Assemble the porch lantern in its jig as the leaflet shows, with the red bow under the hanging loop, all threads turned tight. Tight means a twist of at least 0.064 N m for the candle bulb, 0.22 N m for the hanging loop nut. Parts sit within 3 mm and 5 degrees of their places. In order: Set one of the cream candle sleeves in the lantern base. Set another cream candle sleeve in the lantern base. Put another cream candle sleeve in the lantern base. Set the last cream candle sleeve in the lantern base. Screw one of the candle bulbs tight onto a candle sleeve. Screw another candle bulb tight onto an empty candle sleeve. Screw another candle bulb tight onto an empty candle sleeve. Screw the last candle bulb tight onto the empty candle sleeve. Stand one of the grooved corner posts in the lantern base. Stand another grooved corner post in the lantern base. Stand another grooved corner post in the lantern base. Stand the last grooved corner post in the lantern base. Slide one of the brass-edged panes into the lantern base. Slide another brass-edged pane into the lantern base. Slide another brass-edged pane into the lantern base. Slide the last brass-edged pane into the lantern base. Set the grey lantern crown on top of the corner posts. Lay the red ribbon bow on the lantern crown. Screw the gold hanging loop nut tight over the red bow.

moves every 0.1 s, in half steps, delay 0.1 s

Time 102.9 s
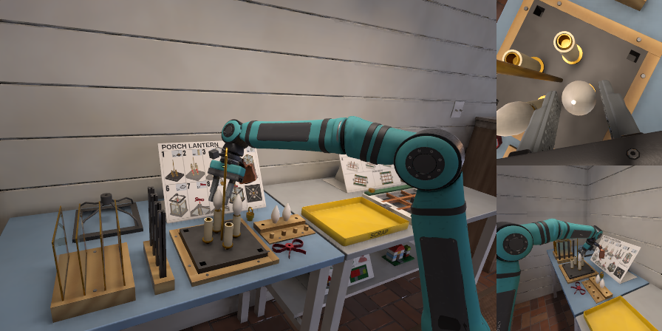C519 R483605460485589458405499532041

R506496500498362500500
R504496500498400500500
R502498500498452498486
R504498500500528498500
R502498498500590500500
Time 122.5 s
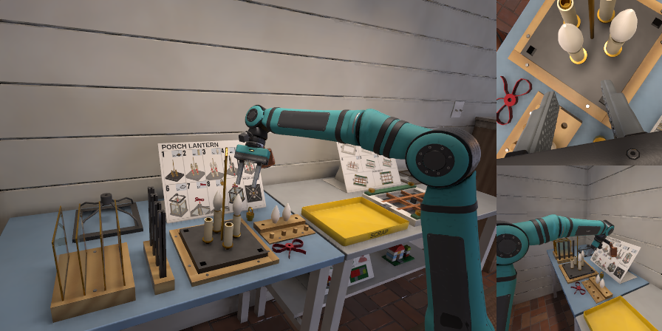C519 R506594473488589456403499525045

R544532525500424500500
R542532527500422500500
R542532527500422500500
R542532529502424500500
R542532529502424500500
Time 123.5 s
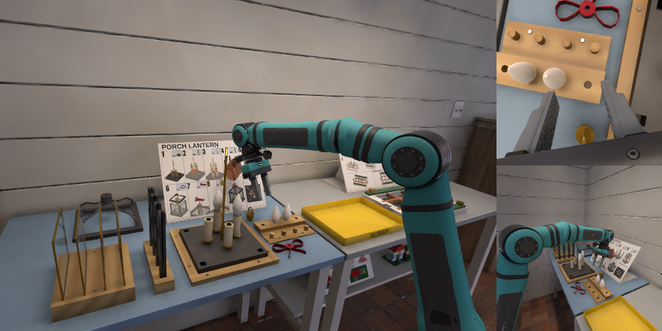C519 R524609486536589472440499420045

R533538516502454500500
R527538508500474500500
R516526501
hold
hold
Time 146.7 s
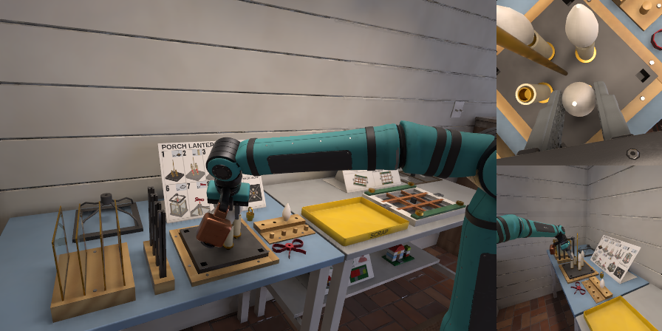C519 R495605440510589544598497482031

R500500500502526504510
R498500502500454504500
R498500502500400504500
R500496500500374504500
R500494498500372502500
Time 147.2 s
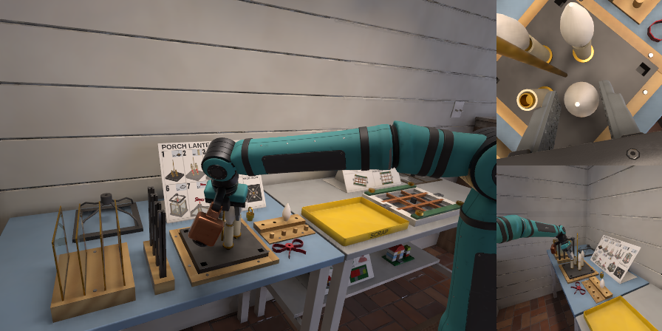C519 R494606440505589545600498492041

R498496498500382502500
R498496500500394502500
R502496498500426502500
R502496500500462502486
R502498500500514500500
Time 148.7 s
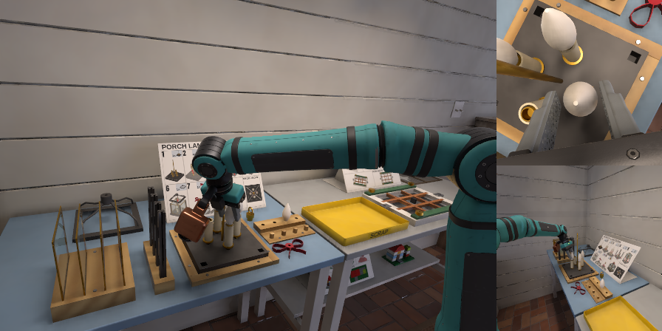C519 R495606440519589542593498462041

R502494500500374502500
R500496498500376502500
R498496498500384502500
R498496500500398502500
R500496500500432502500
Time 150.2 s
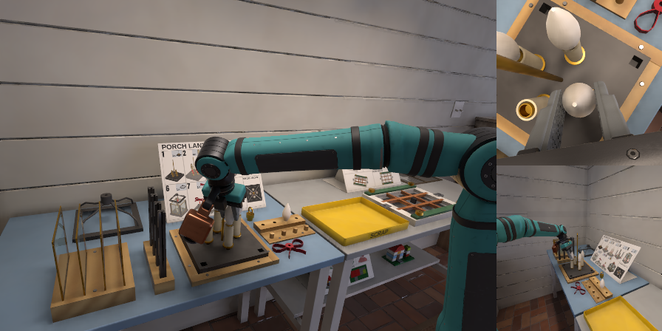C519 R495606440520589541592497462031

R498500500500428504500
R500498500500386502500
R500496500500372502500
R498496500500376502500
R498496498500386502500
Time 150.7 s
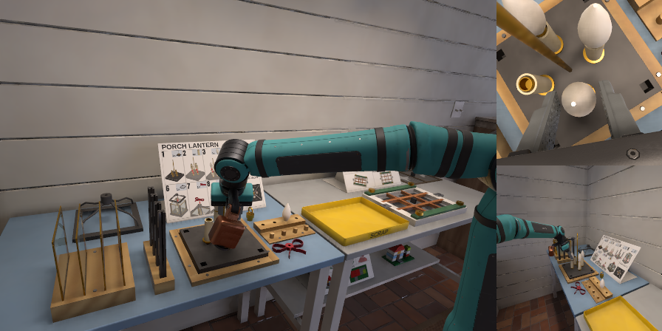C519 R494606439492589544598498520041

R500496498500404502500
R502494500500440502500
R502498500500482502486
R502498500500534500500
R504498500500574500500
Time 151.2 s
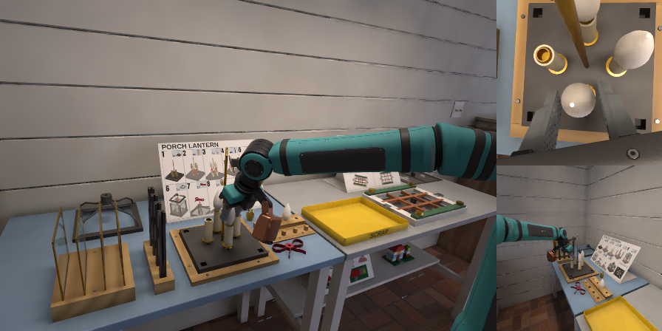C519 R494606439471589535576499565031

R504498500500604500500
R504500500500616502500
R504500500500626502495
R504500500500632502500
R502500500500602502500
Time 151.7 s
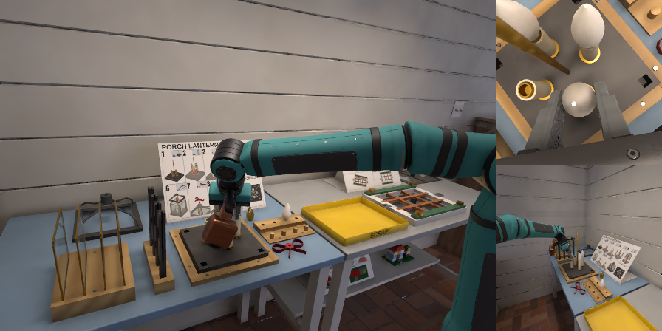C519 R495606440506589545600498491031

R500500500500554504510
R500500502500478504500
R498500502500418504500
R502496500500380502500
R500494498500372504500
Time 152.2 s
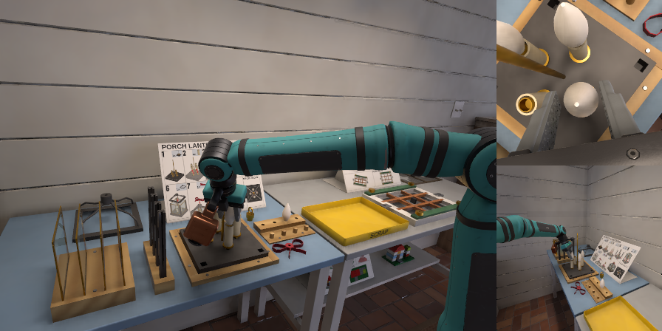C519 R494606440509589544599498484041

R498496498500378502500
R498496498500388502500
R500496498500410502500
R502496500500446502500
R502498500500494502486
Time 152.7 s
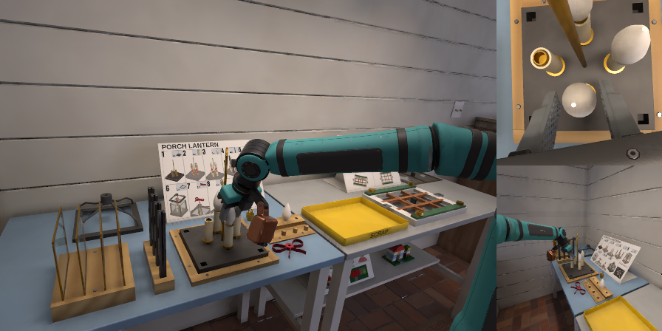C519 R494606439472589535577499563041

R502498500500544500500
R502498500500580500500
R504498500500606500500
R504498500500618500500
R504500500500628502495
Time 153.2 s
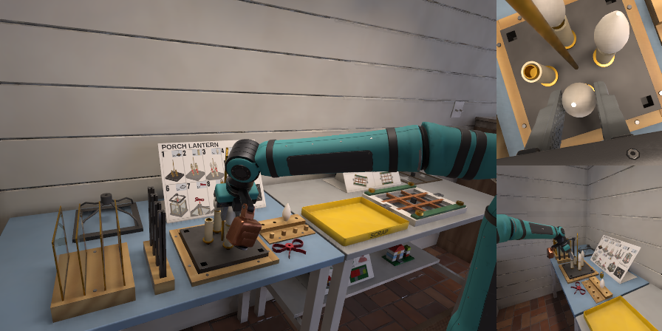C519 R494606440490589544597499525031

R504500500500628502500
R502500498502592504500
R500500500500548504500
R500500500
hold
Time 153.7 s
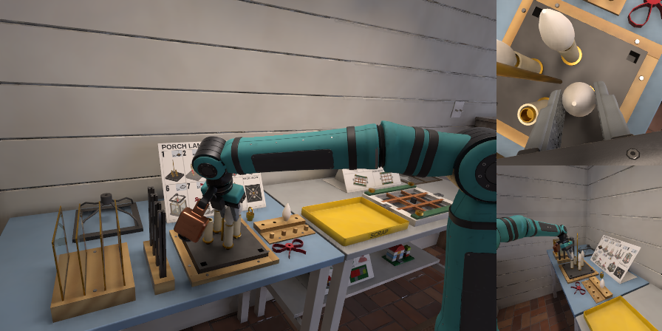C519 R495606439521589541591498458031

hold
R500500500500454502510
R498500500500406502500
R500498500500374502500
R500494498502372502500
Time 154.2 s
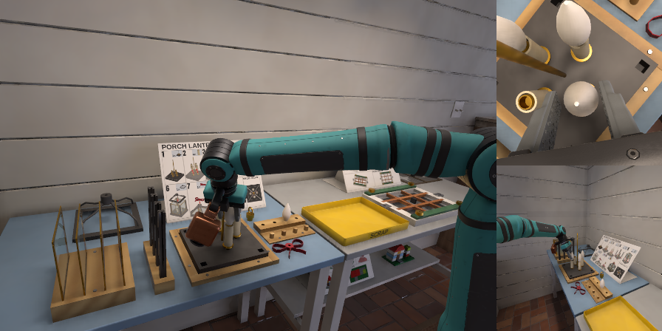C519 R494606440506589544599498489041

R498496498502380502500
R498498498500390502500
R500496500500418502500
R502496500500454502486
R502496500500504502500
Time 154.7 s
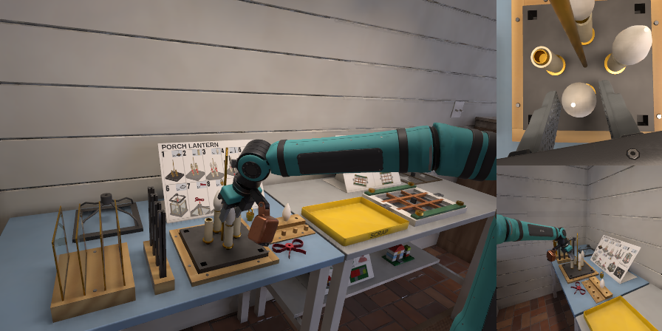C519 R494606439471589535577499564039

R504498500500552500500
R504498500500586500500
R504498500500606500495
R504498500500616502500
R504498500500626502500
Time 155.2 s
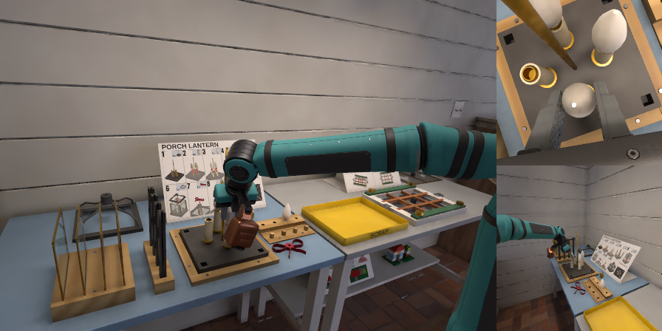C519 R494606440492589545597498522031

R504498498500624504500
R502498498500588504500
R500498500500532504510
R498500500500458504500
R498498500500404504500
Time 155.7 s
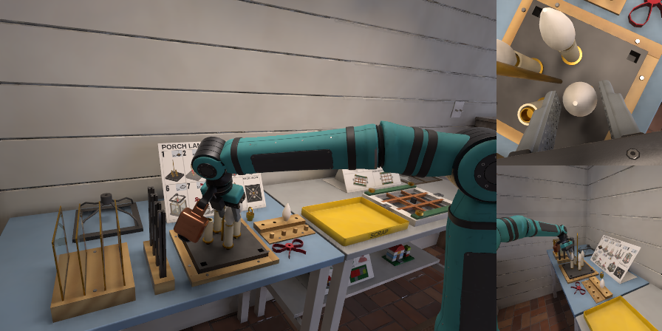C519 R495606440520589541592498460041

R500496500500376502500
R500496500500372502500
R498498500500382502500
R500498498500392502500
R502496498500422502500
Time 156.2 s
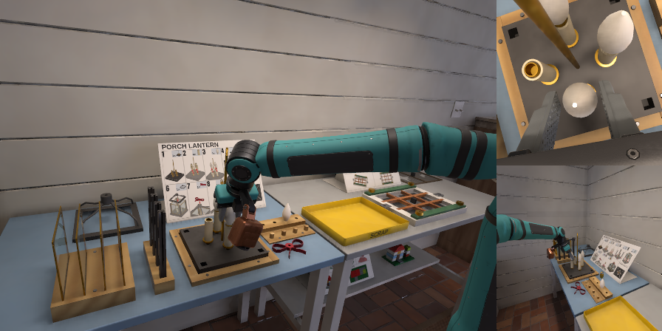C519 R494606440481589541590499545041

R502496500500458502486
R502496500500510500500
R502498500500554500500
R504498500500590500500
R504498500500606502500
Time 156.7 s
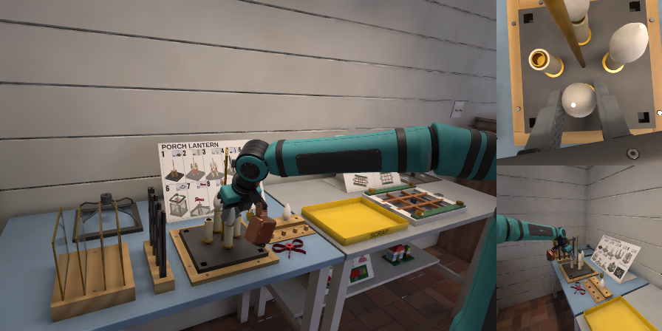C519 R494606440478589539586499551031

R504498500500618502495
R504498500500626502500
R504498500500622502500
R502500500500582502500
R500500500500526504510
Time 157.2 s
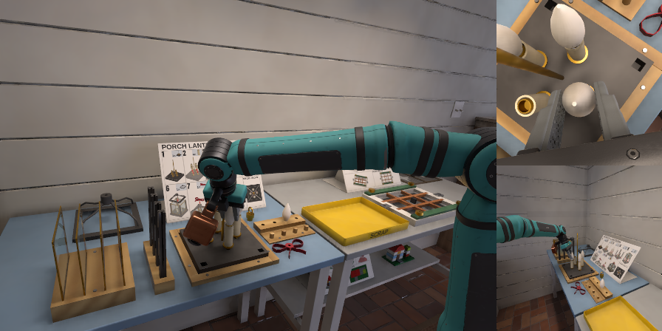C519 R495606440518589542594498465031

R498500500500452504500
R498500500500400504500
R500494500500374502500
R500494500500374502500
R498496500500382502500
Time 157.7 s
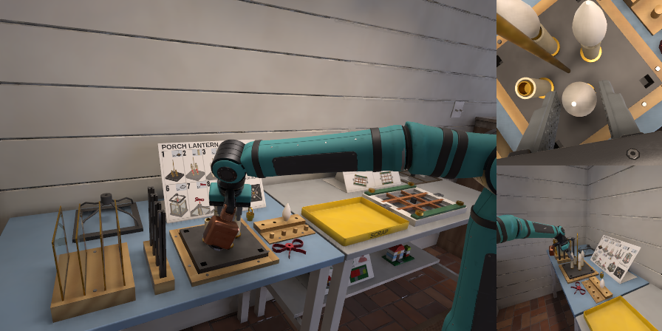C519 R494606440496589545599499513041

R500498498500394502500
R500496498500424502500
R502496500500462502486
R502496500500516500500
R504498500500560500500
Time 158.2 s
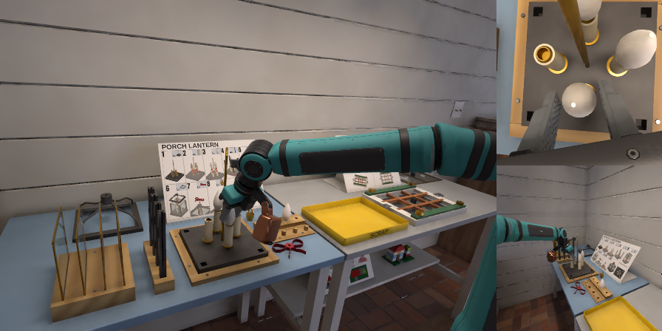C519 R494606440470589534575499567031

R504498500500592500500
R504498500500608500500
R504498500500618502495
R504500500500628502500
R504500498500618504500
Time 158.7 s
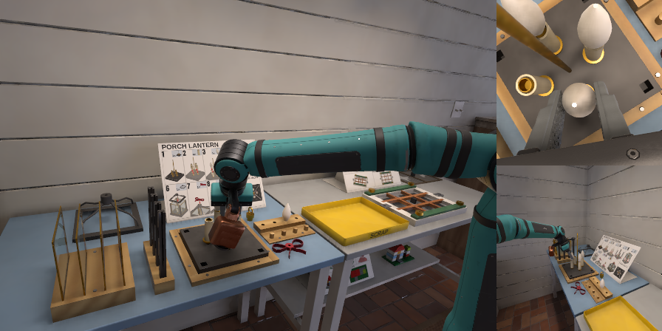C519 R495606440502589545600498501031

R502500498500580502500
R500500500500524504510
R498500500500462502500
R500498500500418502500
R502494500500394502500
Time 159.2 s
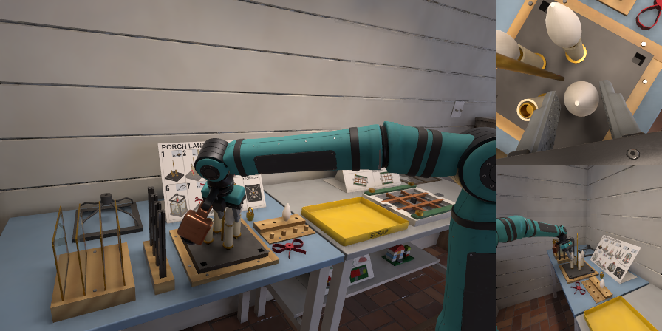C519 R494607440514589543596498472042

R502496500500404502500
R500496500500438502500
R500498498500486502485
R502498500500542500500
R504498500500584500500
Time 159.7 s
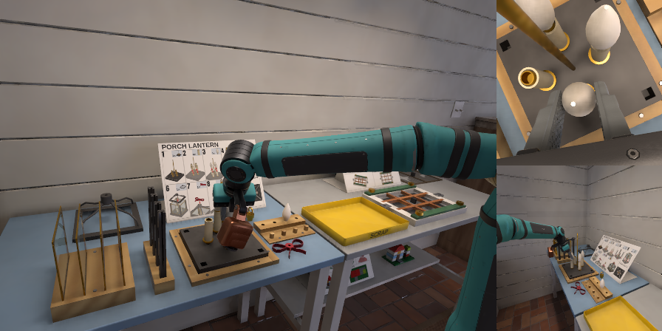C519 R494606440492589545598499520031

R504498500500608500500
R504498500500600500494
R502498498500566502500
R500498498500516502510
R500498498500460504500
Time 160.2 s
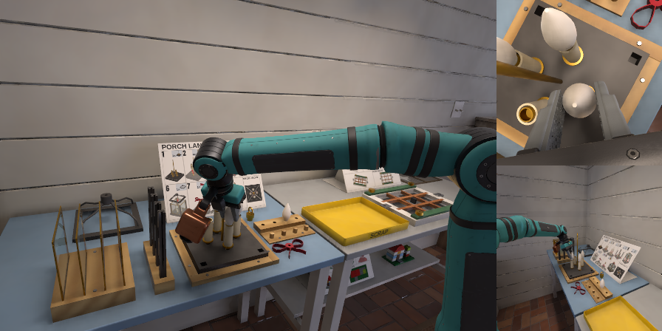C519 R495606440520589541591498459032

R500498500500418502500
R502496500500396502500
R500496500500404500500
R500498500500438500500
R500498500500486500485
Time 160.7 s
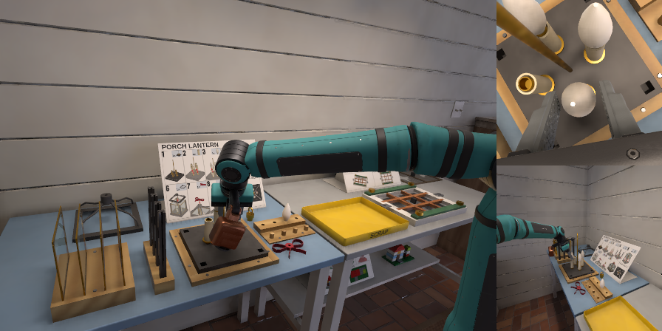C519 R494606440493589545599499517042

R502498500500542502500
R504498500500584502500
R504498500500606500500
R506498500500598498500
R506498500500564498500
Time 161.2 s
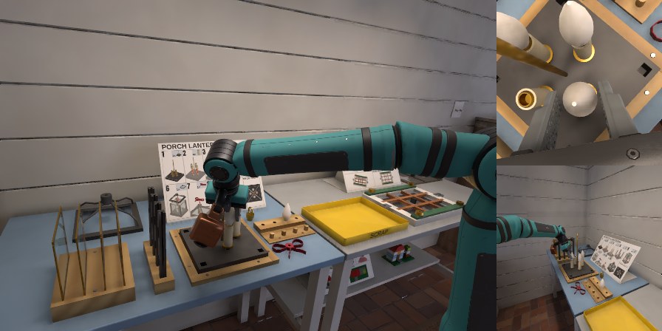C519 R495606440512589544597499475032

hold
hold
R502498498500500502495
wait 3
R502498498500500502511
hold
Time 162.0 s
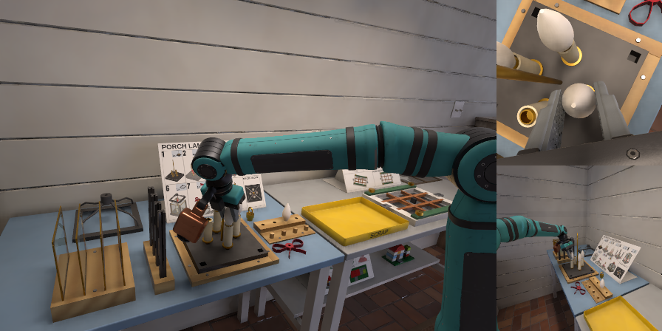C519 R495606440521589541590499457031

hold
hold
R502490502500494500500
R502474502500482500500
R502452502500468500500
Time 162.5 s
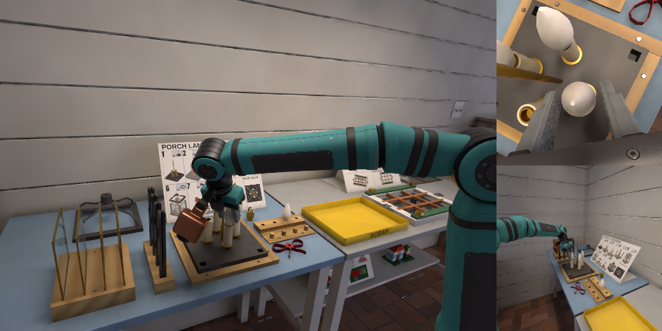C519 R495606439520589541590499457042

R504426500500452500500
R512408505500448500503
R533396516502460500500
R556404532504480502500
R580440553506494500500
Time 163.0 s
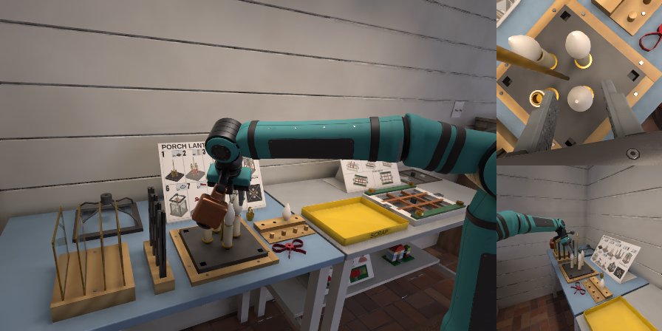C519 R496591440507589545599499487045

R589486570506500500500
R592528580506502500500
R588552582506504500500
R588564582
R586568582506502500500
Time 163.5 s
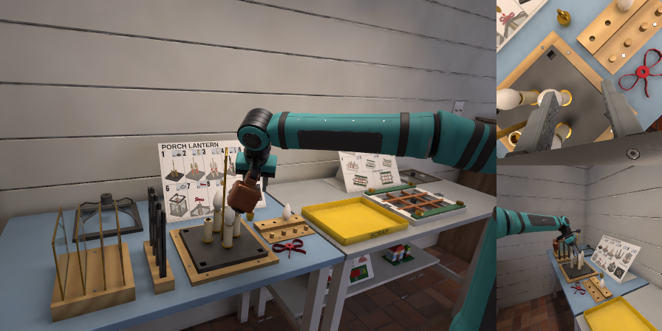C519 R514588455506587549599500489045

R586568582506502500500
R586568582506502500500
R586570582504504500500
R584568580504504502500
R580568577504502500500
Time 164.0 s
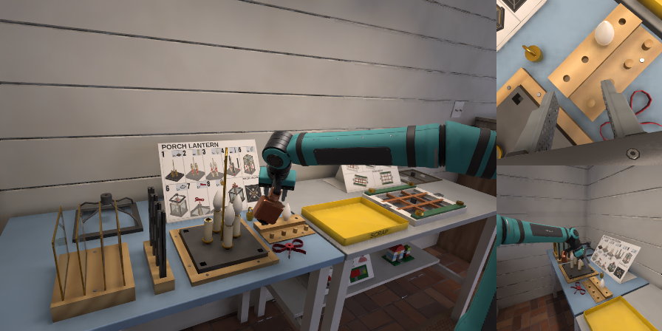C519 R532604473507585552599500487045

R567562569504502500500
R546556555
R525542536
R509524517
hold
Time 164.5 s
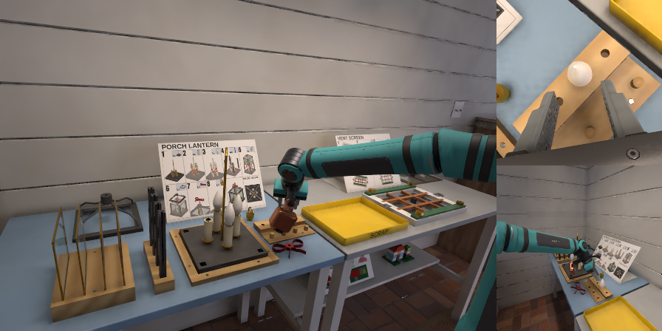C519 R545617487508584553599500486045

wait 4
R500498498
hold
hold
hold
R503512508502500500500
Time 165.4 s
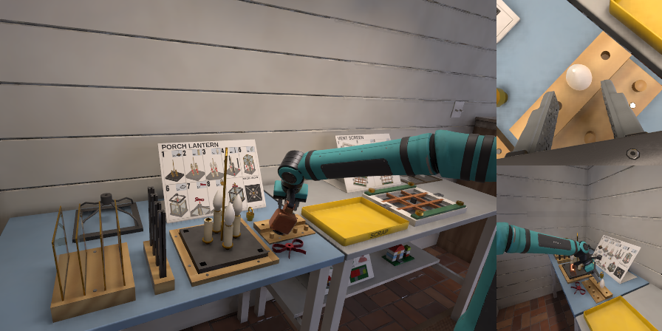C519 R545618488508584553599500486045

R503528518
R504542528502500502500
R504544530
R506538526
R505530520
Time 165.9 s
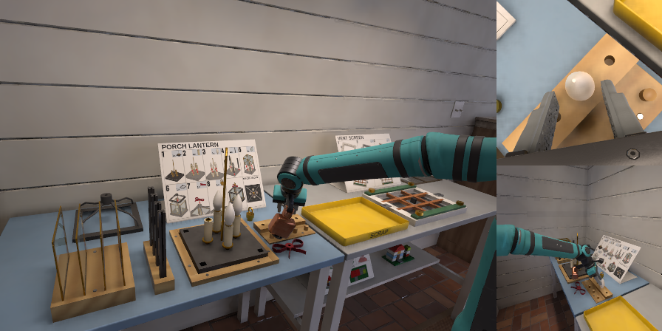C519 R546625492507584554599500486045

R503518512
R502506504500500500483
hold
hold
hold
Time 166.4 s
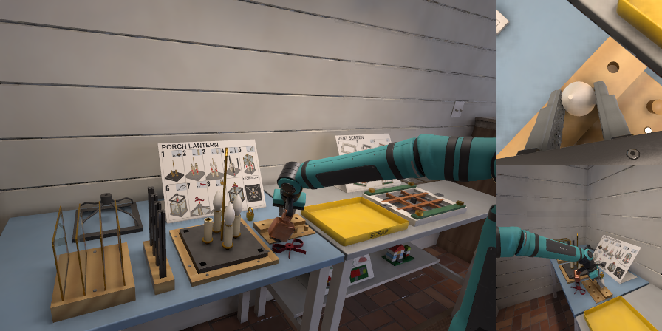C519 R546629494507584554599501486031

R500494498502500500496
R500470498
R495442492500498500500
R480418473500494500500
R462408449500490500500
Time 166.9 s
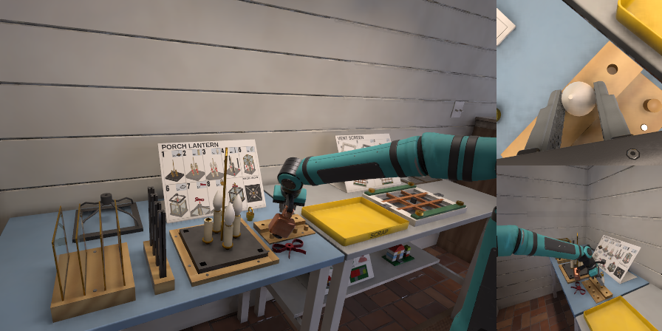C519 R546623494507584555599501487031

R445408426500488500500
R436408414500484500500
R432412411500482500500
R427414409500482500500
R423418409500480500500
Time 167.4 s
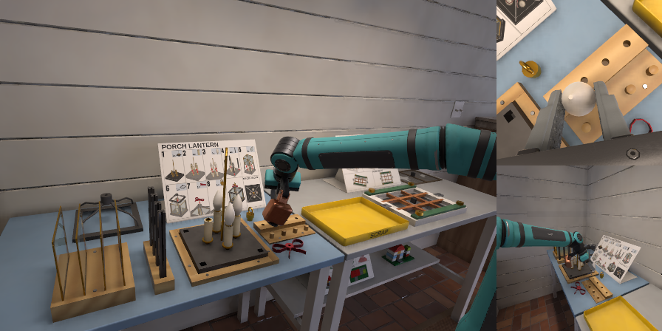C519 R533604478501583555600500497031

R419422407498480500500
R413426410498478500500
R410430410498476500500
R404436411500474500500
R402440413500474502500
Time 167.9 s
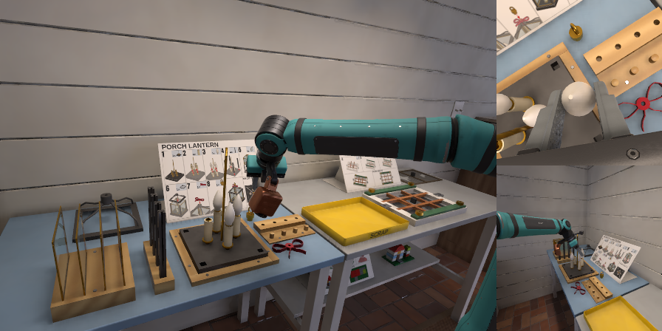C519 R514587458493584554599500513031

R398442413500474502500
R396448417500472502500
R389474428500468500500
R388508448498466500500
R405554485498470500500
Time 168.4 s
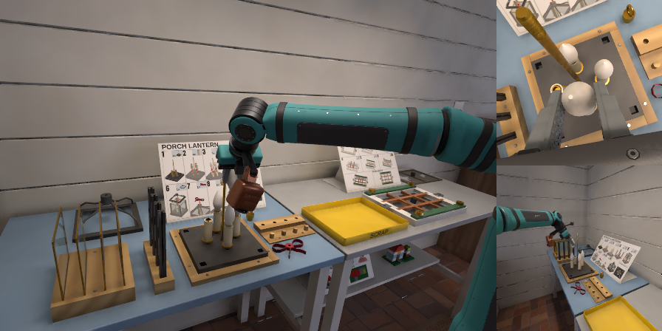C519 R491577440482584552594500534031

R429588519498474500500
R456598537500482502500
R474588536500486502500
R487568521
R495554510
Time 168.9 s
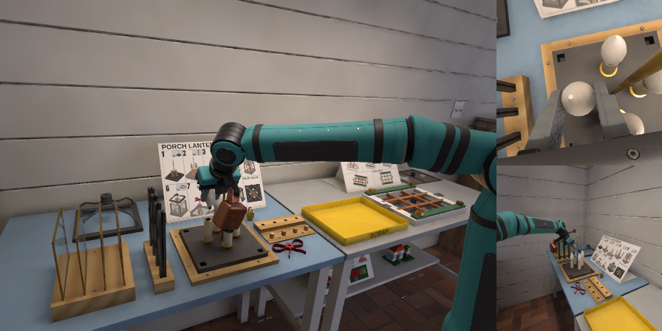C519 R478595444474584548587500548031

R500532504
hold
hold
hold
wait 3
R504496502
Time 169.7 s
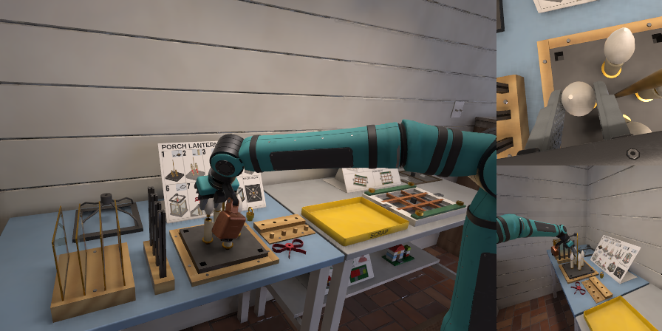C519 R477601445473584548587500549031

hold
hold
hold
R502504500
R502512500
R502518500
